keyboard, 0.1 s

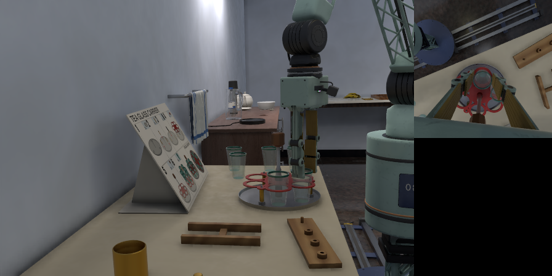R 254 255 1039, 0 100 0, -66 0 -75, 57. Camera 358, -1 16 99, 100 4 0

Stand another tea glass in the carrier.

> z10
